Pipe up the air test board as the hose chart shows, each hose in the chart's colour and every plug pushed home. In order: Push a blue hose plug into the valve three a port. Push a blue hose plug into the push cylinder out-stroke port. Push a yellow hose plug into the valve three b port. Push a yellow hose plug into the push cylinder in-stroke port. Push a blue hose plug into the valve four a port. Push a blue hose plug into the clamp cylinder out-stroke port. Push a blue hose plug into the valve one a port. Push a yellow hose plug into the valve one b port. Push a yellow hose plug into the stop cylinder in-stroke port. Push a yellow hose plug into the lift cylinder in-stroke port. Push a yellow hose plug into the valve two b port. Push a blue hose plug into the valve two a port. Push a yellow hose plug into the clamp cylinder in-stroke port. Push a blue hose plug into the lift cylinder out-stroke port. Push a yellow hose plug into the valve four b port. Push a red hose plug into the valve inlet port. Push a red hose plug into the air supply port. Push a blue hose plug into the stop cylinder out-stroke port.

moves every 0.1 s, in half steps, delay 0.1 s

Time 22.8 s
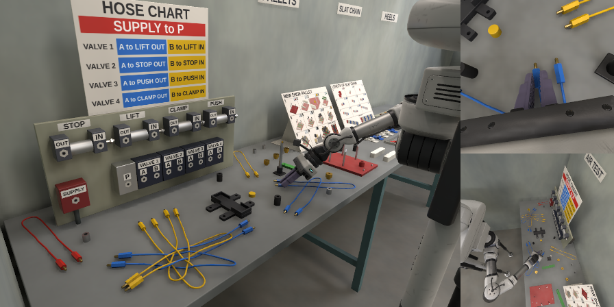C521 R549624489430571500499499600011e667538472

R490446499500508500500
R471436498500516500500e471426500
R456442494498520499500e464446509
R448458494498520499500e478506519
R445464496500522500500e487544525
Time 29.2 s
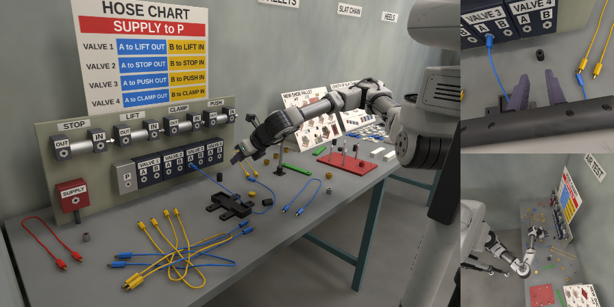C521 R508600484449571550569498573027e614541493

R598550550498490501500e634520472
R578562540499490502500
R549560524500492500500
R525544513
R509524505
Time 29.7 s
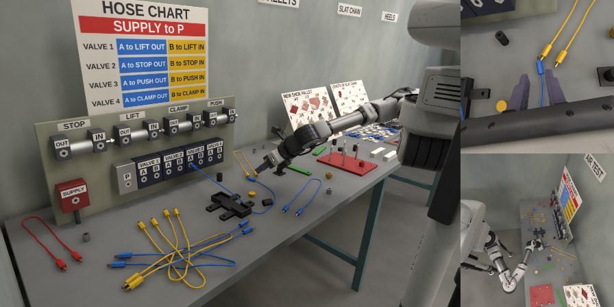C521 R529613494445570545562499578027e645547487

R501508502
hold
hold
R492512508
R482522514498500501500
R472532519e478526511
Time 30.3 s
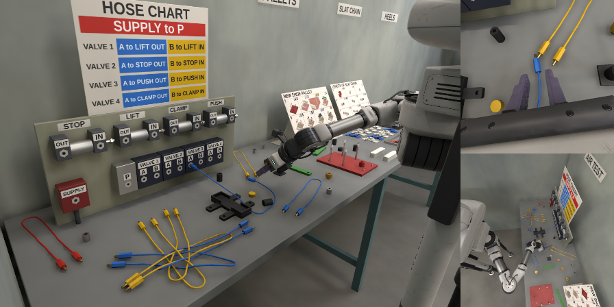C521 R529616495445571545563499578027e646549487

R469536523499498502500e472524511
R473534522
R481526516
R490512508
hold
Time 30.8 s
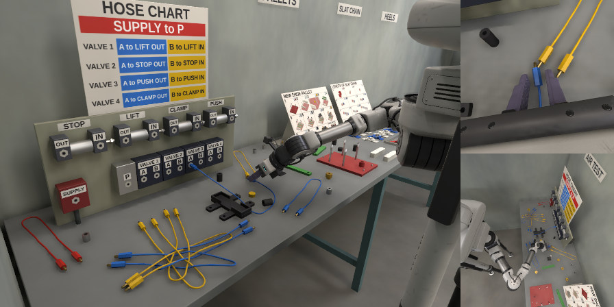C521 R522624501444571544562501578027e640556489

R499500502
R500500500500502500473
R500500500
R500500500500500500500
hold
